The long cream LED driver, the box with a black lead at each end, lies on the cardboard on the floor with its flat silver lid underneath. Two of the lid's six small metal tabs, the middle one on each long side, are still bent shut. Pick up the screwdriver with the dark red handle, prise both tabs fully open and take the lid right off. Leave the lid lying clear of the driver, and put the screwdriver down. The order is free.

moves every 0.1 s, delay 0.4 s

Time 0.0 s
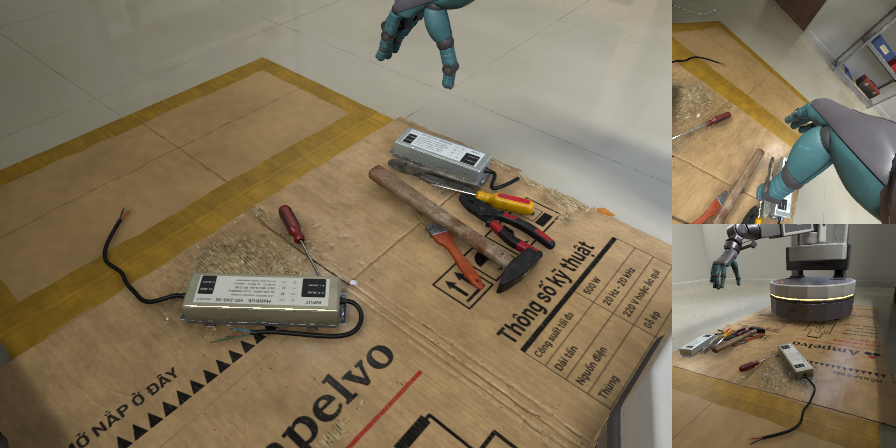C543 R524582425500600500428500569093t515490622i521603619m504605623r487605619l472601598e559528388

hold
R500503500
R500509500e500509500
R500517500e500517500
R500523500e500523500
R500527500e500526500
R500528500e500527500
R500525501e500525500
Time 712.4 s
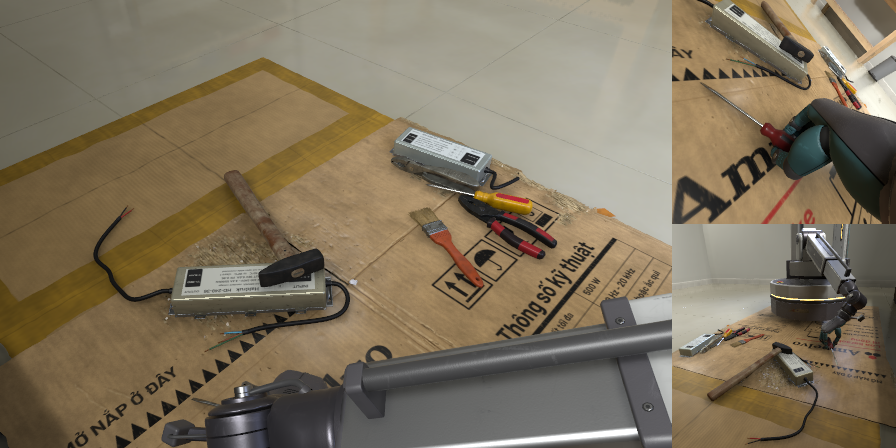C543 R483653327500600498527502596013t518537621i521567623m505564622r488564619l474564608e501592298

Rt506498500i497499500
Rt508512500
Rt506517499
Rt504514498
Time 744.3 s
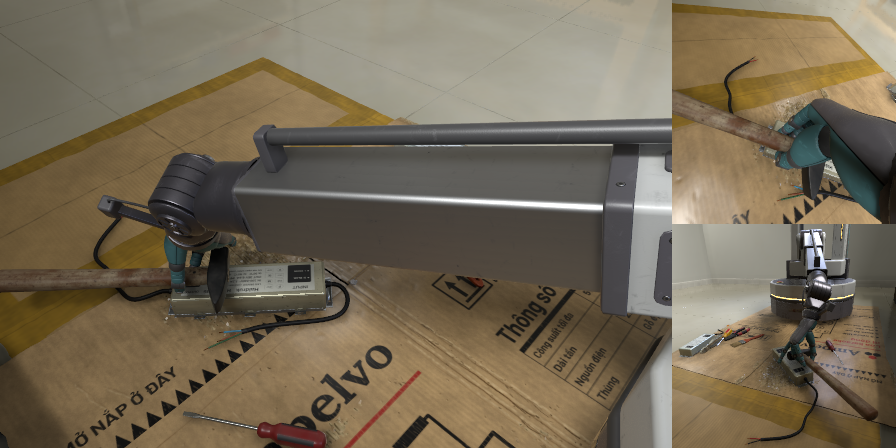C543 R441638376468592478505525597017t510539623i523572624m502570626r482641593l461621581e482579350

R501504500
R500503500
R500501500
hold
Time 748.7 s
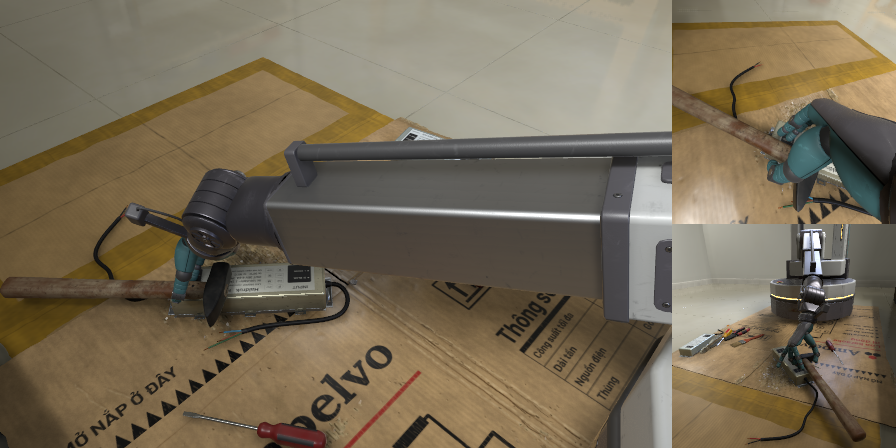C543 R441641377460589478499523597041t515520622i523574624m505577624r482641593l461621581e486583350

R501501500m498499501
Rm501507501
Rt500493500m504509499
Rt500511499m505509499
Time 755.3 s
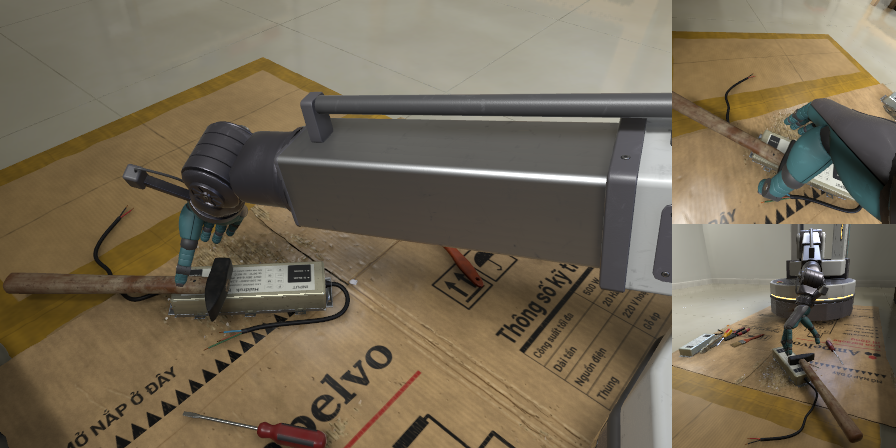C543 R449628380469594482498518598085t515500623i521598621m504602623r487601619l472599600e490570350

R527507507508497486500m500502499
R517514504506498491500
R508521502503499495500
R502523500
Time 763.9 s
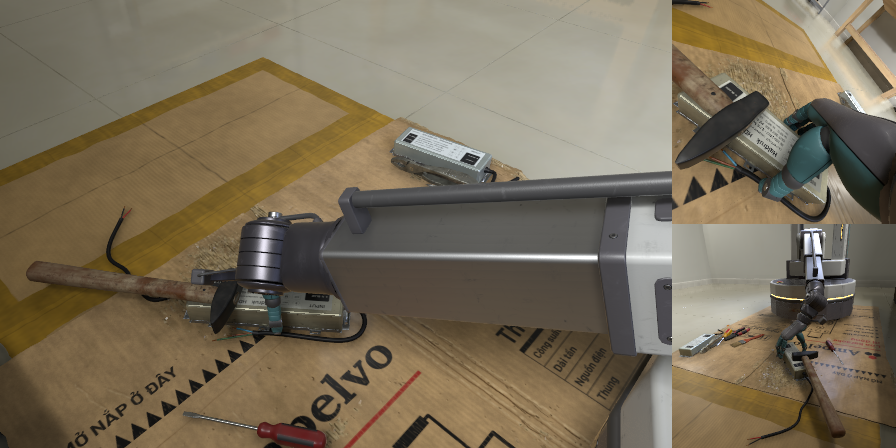C543 R476649377500600498504502600088t515496622i521599621m504599623r488599620l472598600e499589340

R500481501
R500477501
R500476500
R500475500
R500475501
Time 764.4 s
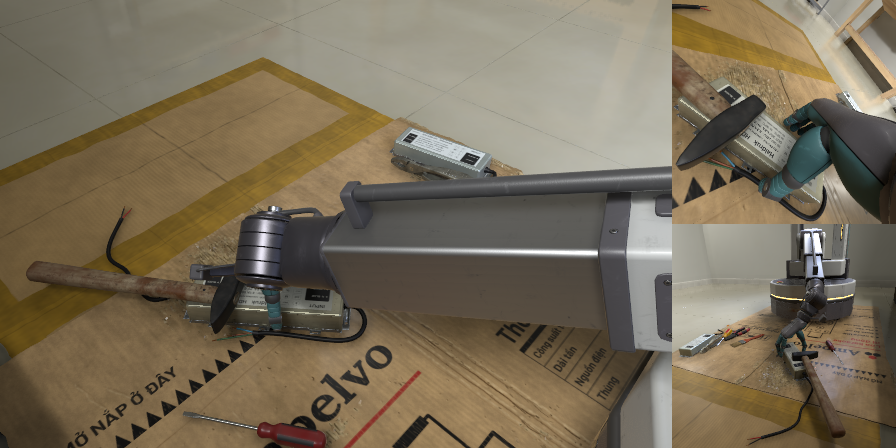C543 R476645377500600499504501600088t515496622i521599621m504599622r488599620l472597601e500585340

R501475501
R500477501
R500483500
R500489500
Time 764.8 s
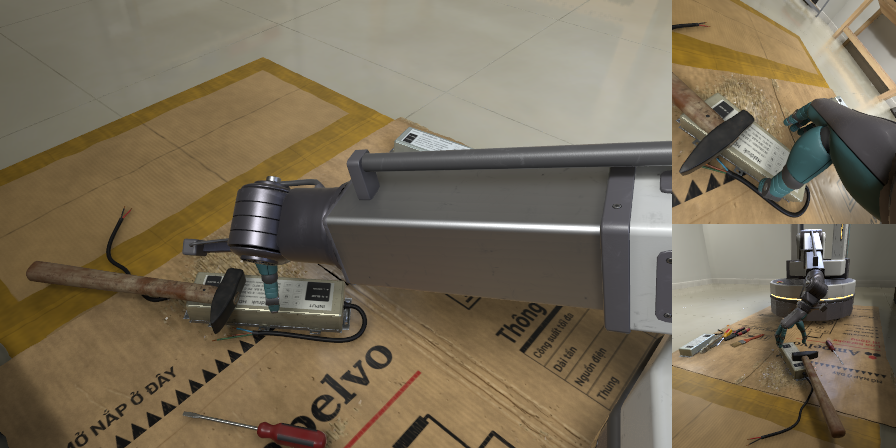C543 R476635377500600498504502600088t515496622i521599621m504599622r488599620l472597601e500576340

R500495500
hold
hold
hold
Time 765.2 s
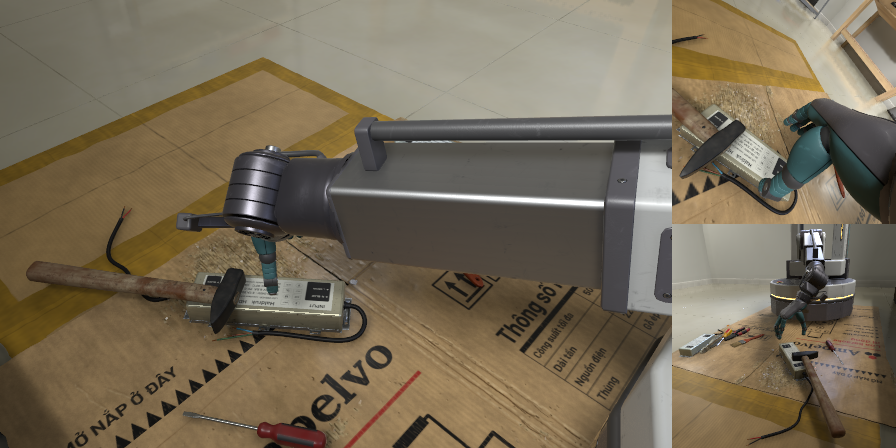C543 R476627377500600498504502600088t515496622i521599621m504599622r488599620l472597601e500570340

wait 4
R500500491i500499500m500497500l500499500
R500500479t500503499i500496501m500494500r500496500l500496502
R501500468t500507500i500493502m500491501r500493500l500494503
R502501461t500510500i500493502m500490501r500490500
R502504457500502500500t500511500i500492501m500489500r500490500l500494502
R502508456499504500500t500510500i500491501m500495500r500490500
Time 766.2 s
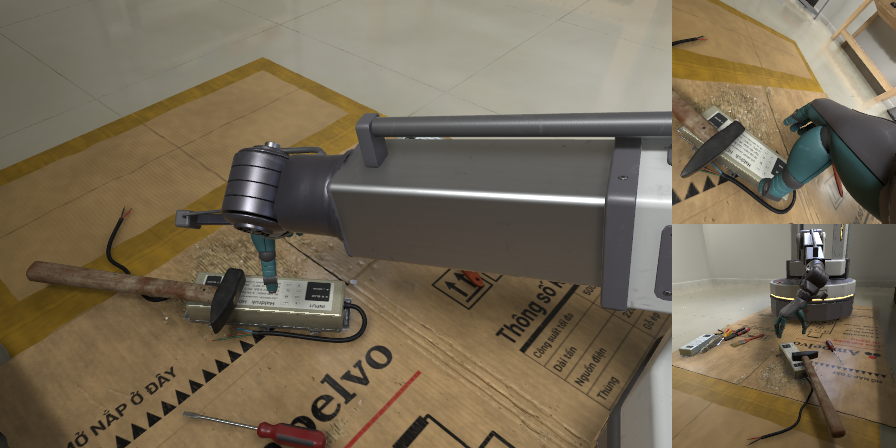C543 R476627375500600498504501600087t515496622i521598621m504597622r488599620l472597601e501569337

R502512458499505500500i500496501m500496500r500497500
R502514458499506500500t500499500i500495500r500497500l500499501
R502516459499507500500t500499500l500496501
R502516459499507499500t499500500l500499500
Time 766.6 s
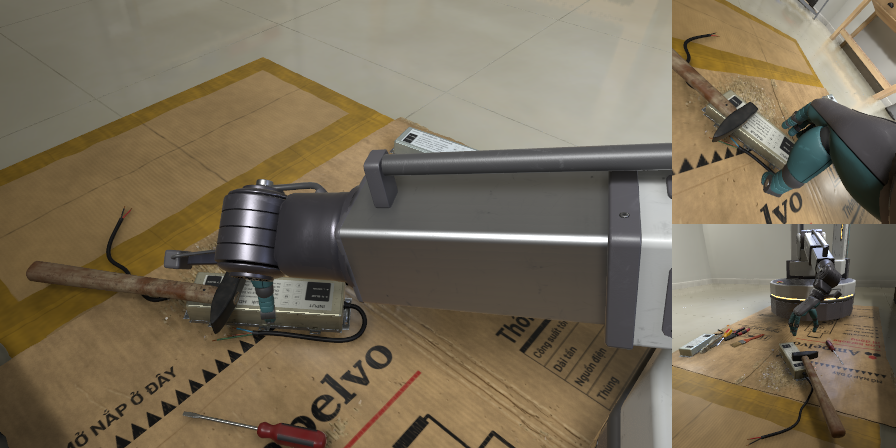C543 R477628359500600499506501600065t515507622i521589623m504585623r488588620l472590604e501571322

R502515462499507499500t500500499i500501500m500499500l500498501
R502514466499506500500t500508499i500496500m500497499l500499501
R501510475499505500500t500502500i500500501m500500499l501496501
R500506484m500501500l500499500
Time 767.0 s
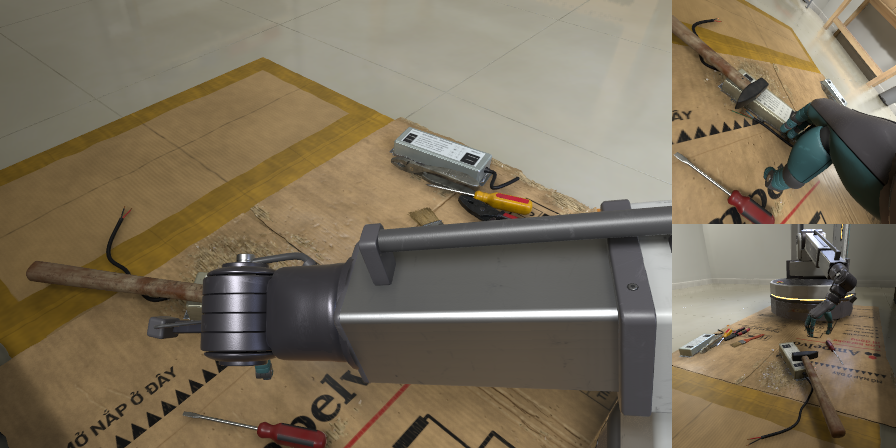C543 R477634341500600499515501599058t515510622i521583623m504583623r488584620l472586605e500576307

R500503492500501500500
Ri500500499l500501500
hold
hold
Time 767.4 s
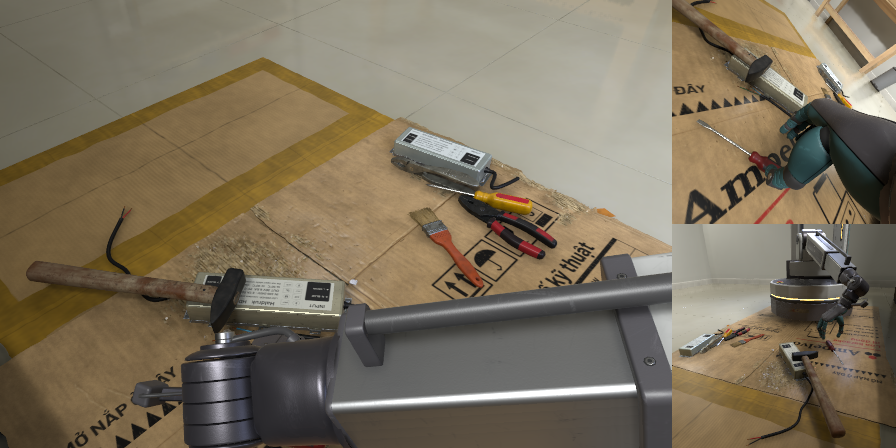C543 R478639329500600499523501597053t515514622i521581623m504582622r488584620l472583606e498579298

hold
hold
hold
hold
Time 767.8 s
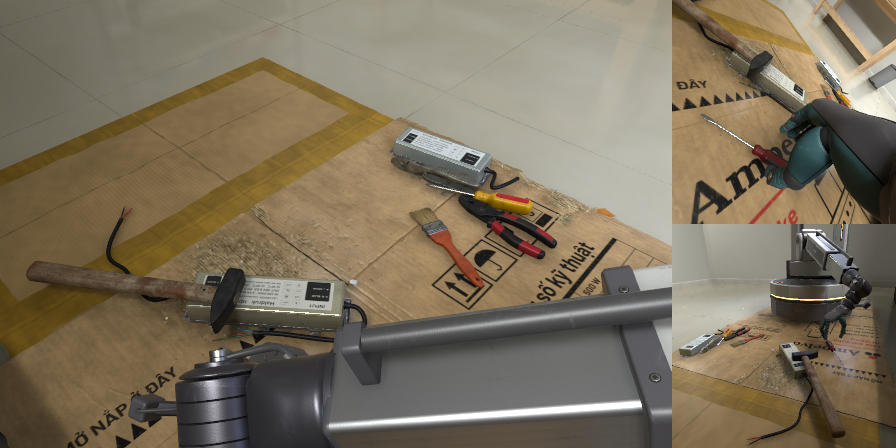C543 R478640327500600499524501597055t515513622i521582623m504583623r488584620l472584606e498580297

hold
R502509500
R504517500500499500500
R504522500500498500500
R504521499
R503519499499499500500
R501514500
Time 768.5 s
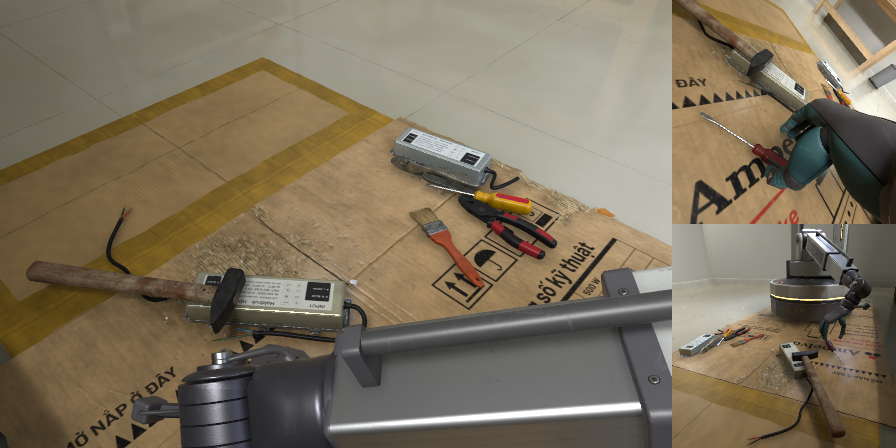C543 R479643327500600499523501597055t515513622i521582623m504583623r488584620l472584606e499583297

R500511500
R500510500
R500506500
hold
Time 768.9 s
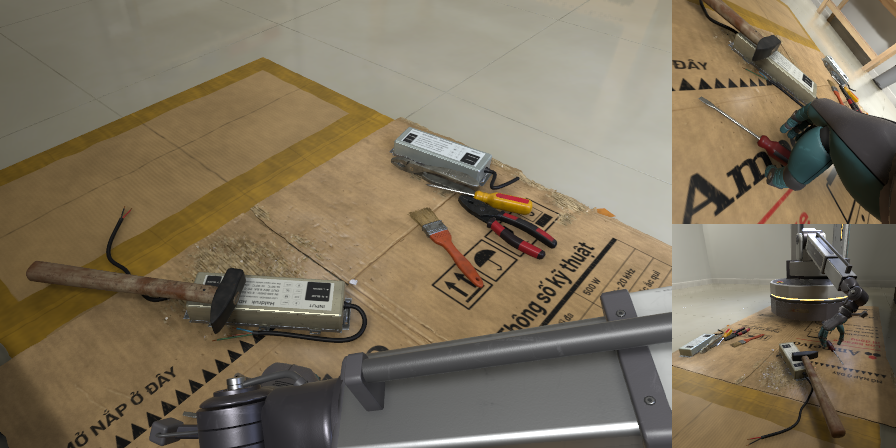C543 R480651327500600498521502598055t515513622i521582623m504583623r488584620l472584606e500589298

hold
Rt500504500i500494501m500496500r499497500l500497501
Rt500505500i500493501m500495500r499496500l500495501
Ri500494500m500495500r500496500
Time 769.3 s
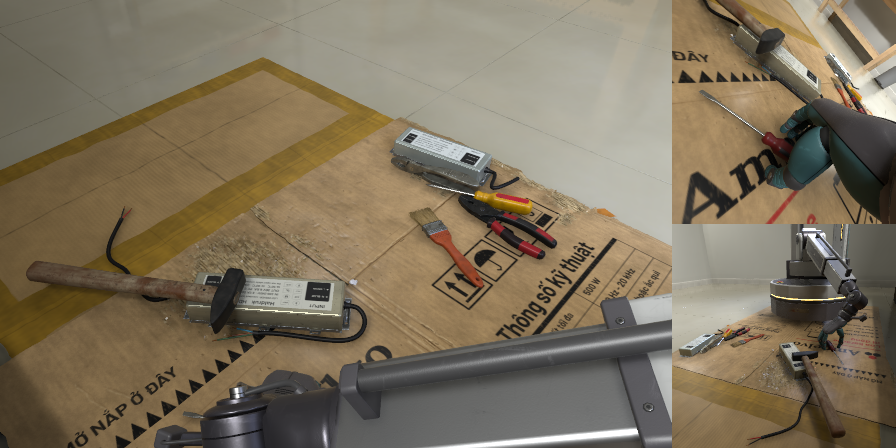C543 R480653327500600498521502598055t515513622i521582623m504583623r488584620l472584606e500592298

Ri500501500m500494500r500495500l500496501
Ri500499500m500494500r500495500
Rt500501500i500496500m500494500r500494500
Rt500502500i500491500m500494500r500494500l500495501
Rt500503500i500490500m500494500r500494500
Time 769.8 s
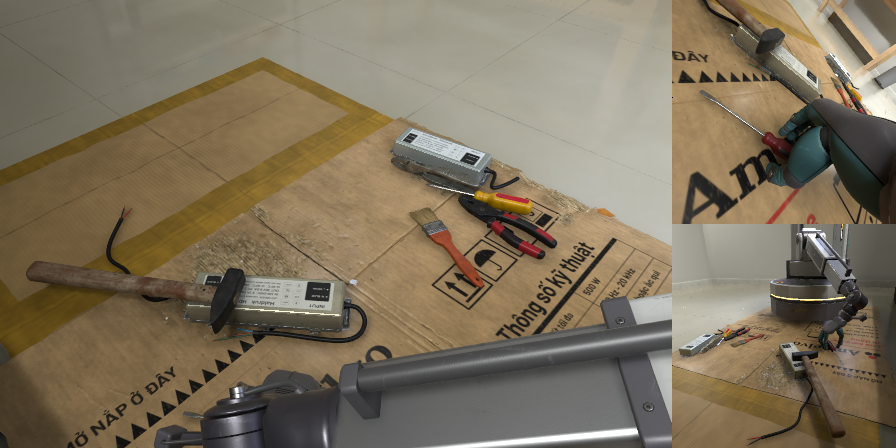C543 R480653327500600498521502598045t515517622i521575623m504578623r487580620l472579607e500591298

Rt500505500i500492500m500494500r500494500l500495500
Rt500505500i500492499m500494500r500493500l500496500
Rt500505500i500493499m500494500r500493500l500496500
Rt500505500i500494499m500494500r500493499l500494500
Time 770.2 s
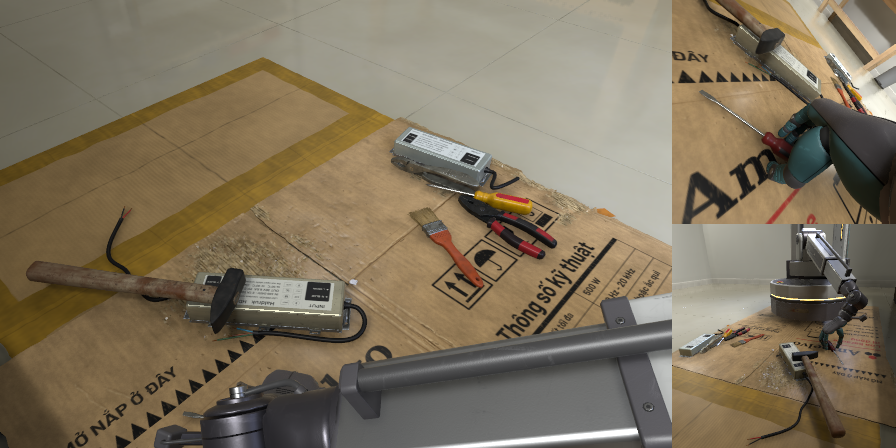C543 R480653327500600498521502598037t515519622i521571623m504570623r487573620l472576608e500591298

Rt500505500m500494500r500493499l500494500
Rt500503500i500501500m500494500r500494500l500495500
Ri500499500m500498500r500495500l500495500
Rt501519493i499490497m501495497r500495500l500493500
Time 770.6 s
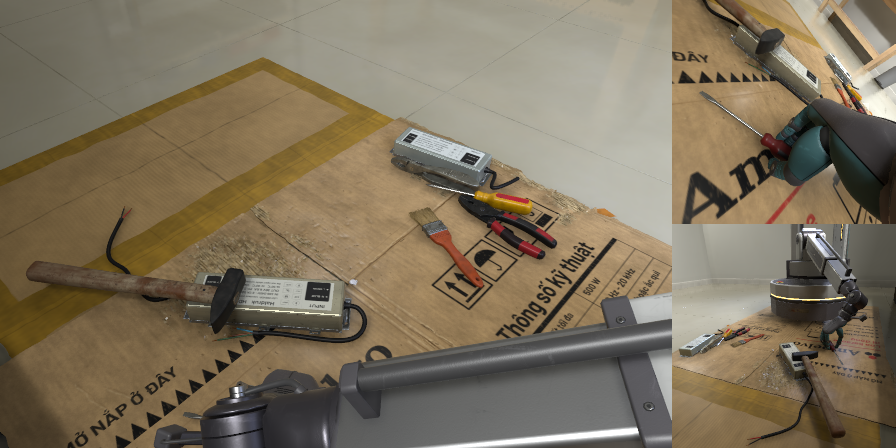C543 R480653327500600498521502598023t515524622i521561623m504563623r487564620l472570608e500591298

Rt504536484i499481494m501490495l500492500
Rt506545474i499474489m501486492r501493497
Rt505542476r501492497
Rt505543476i498472488m501484493l500497500
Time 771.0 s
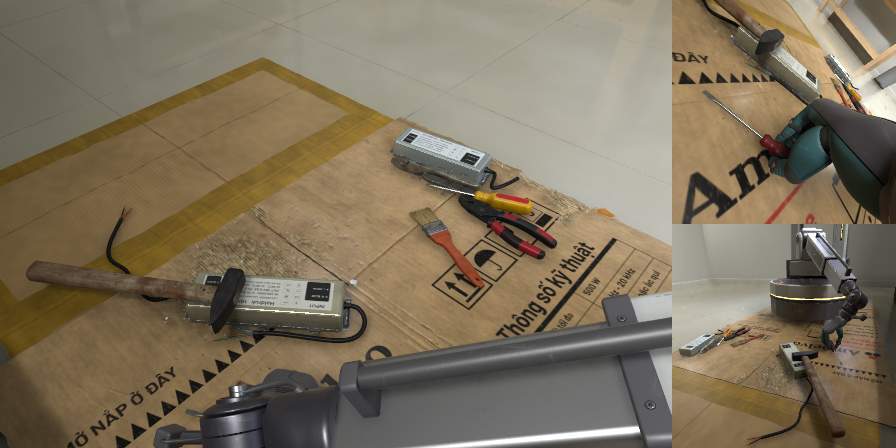C543 R480653327500600498521502598020t515525623i521561622m504559624r487557620l472563608e500592298

Rt504542476i499471488
Rt503542476
hold
hold
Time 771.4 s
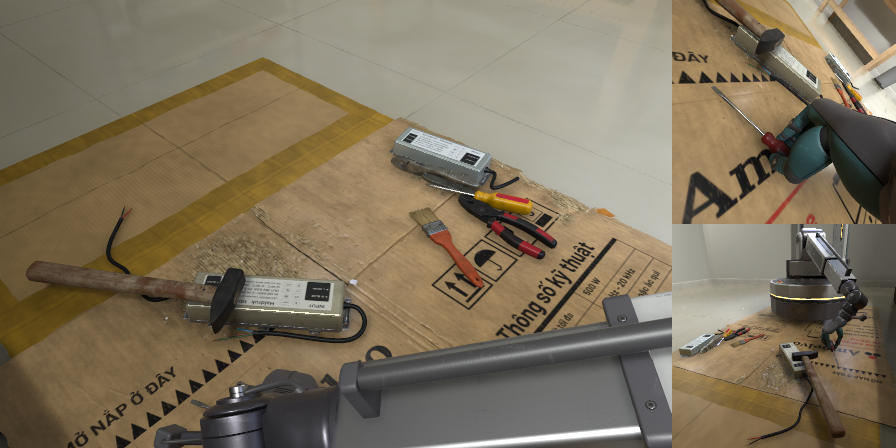C543 R480653327500600498521502598015t517530621i520561622m504559623r487555619l472556607e500592298

hold
R500503500
hold
Rt501543475i497473488
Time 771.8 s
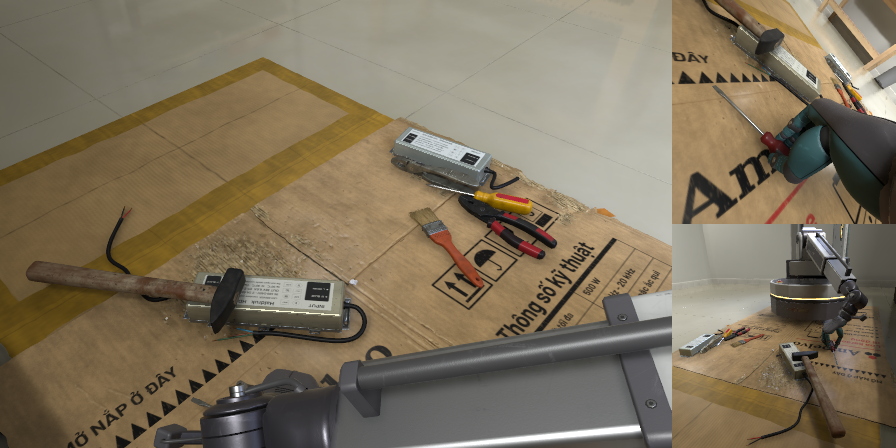C543 R480653327500600498521502598015t518529622i522560622m506558623r487554619l472554607e500592298

hold
hold
R500496500
R500488500
R500481500
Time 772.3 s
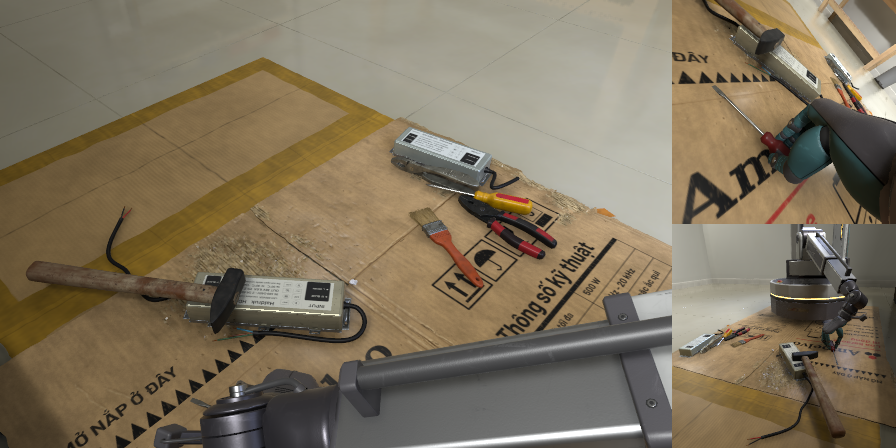C543 R480653327500600498521502598015t518529622i522560622m506558623r487555619l472554607e500592298

R500478500
R500479500
R500480501
R500482501
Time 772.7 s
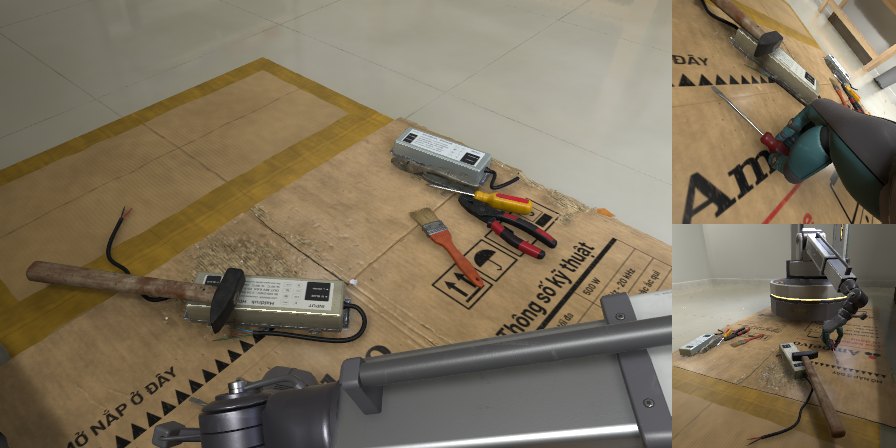C543 R480649327500600498521502598015t518529622i522560622m506558623r487555619l472554607e500588298

R500485500
R500492500
hold
hold
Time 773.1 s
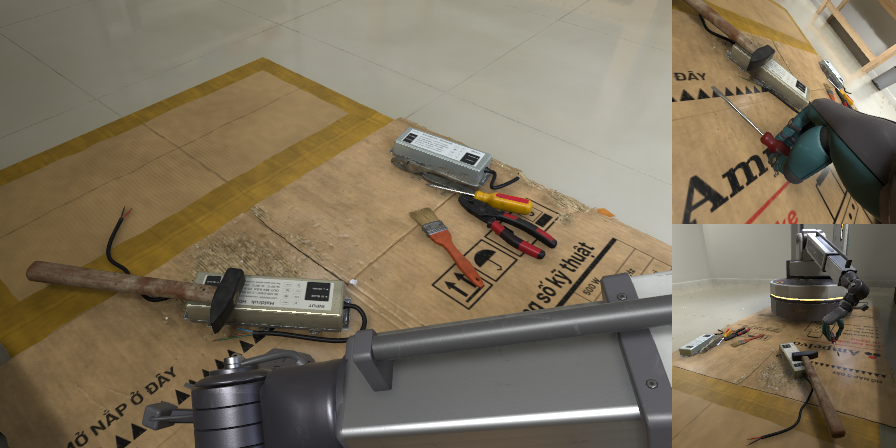C543 R480641327500600498521502598015t518529622i522560622m506558623r487555619l472554607e501581298

R500500500t500543475m499485491r502493497
R500499500
R500498500
Rm503486493r501494497
hold
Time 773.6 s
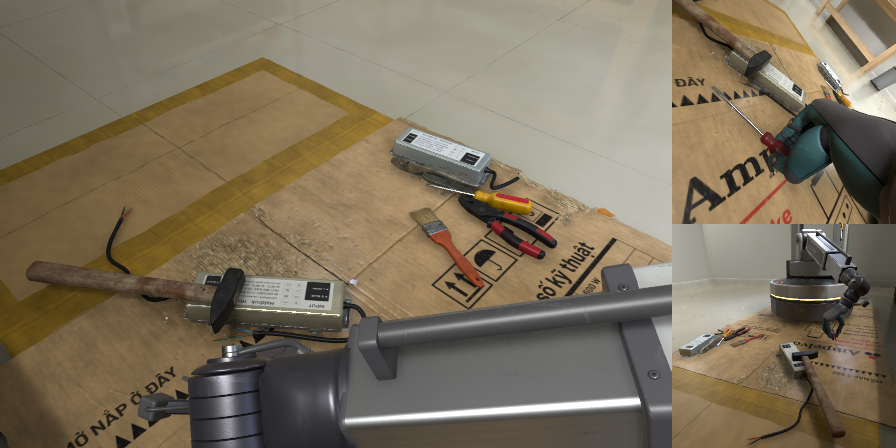C543 R480639327500600498521502598015t518529622i522560622m505558623r487555619l472554607e501579298

hold
hold
hold
hold
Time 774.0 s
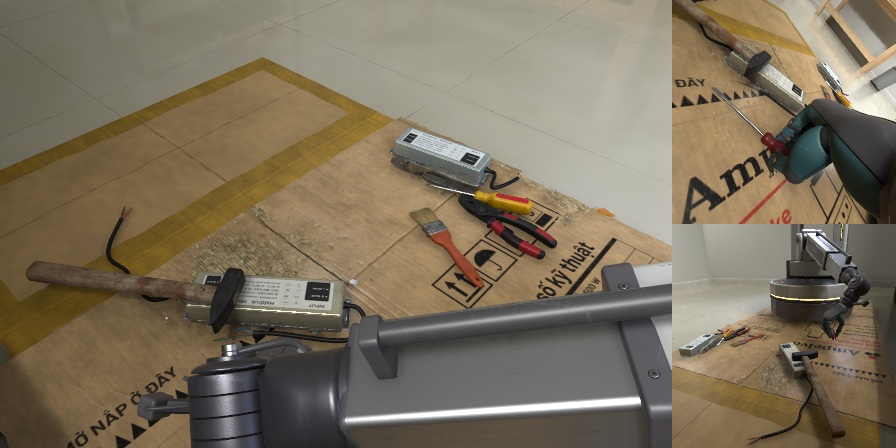C543 R480638327500600498521502598015t517529622i522559622m503558623r488555619l472554607e501578298

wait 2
R500498502500498500500
R499497504499495499500
R499496505499493499500
R499496505499492499500
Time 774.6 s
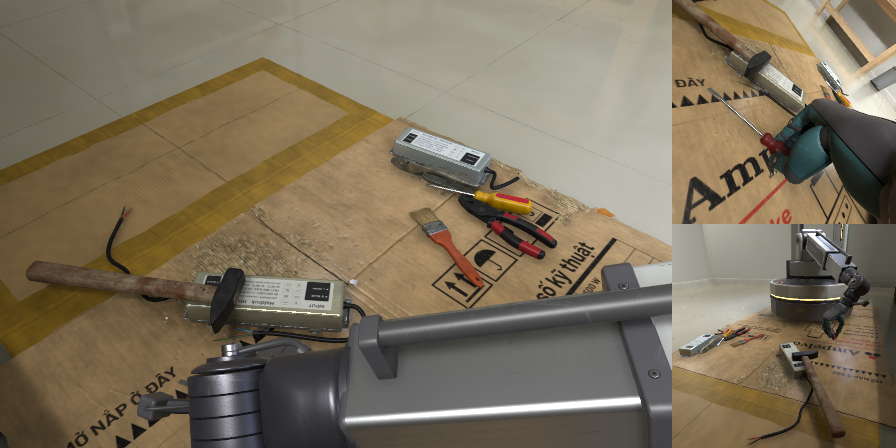C543 R480638327500600498521502598015t517529622i522559622m504558623r489556619l472554607e501578298

R499496506499492499500
R498496506499492499500
R498496506499492499500
R498495506499491499500
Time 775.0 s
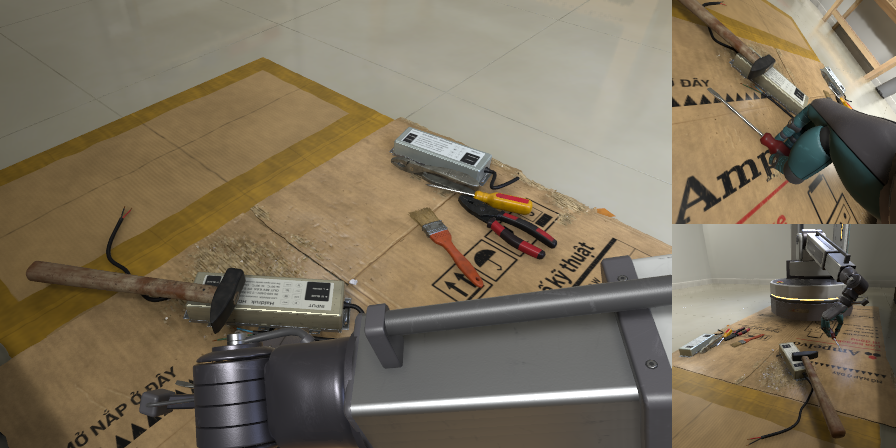C543 R480637329501600497513503599015t517529622i522559622m504558623r489556619l472554607e502577299

R498495507500491499500
R498495507500490499500
R497495507500490499500
R497495507500489499500t500543476r500493497
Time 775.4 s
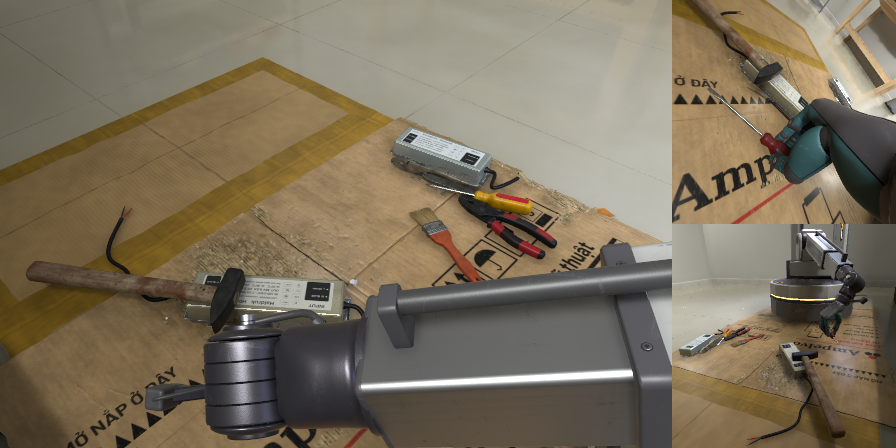C543 R479635331504600496501504600015t517529622i522559622m504558623r489556619l472554607e504575302

R497495507500489499500
R497495508501489499500
R496494508501488499500
R495494508502487498500
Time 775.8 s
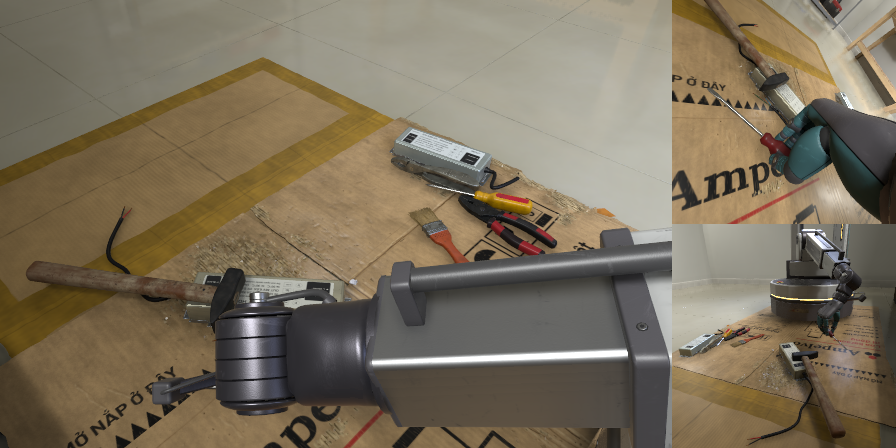C543 R478633334506600497486504599015t516529622i522559622m504558623r488556619l472554607e505573305

R494494508502487498500
R494494508502487499500
R494494508502487499500
R494494508503487498500
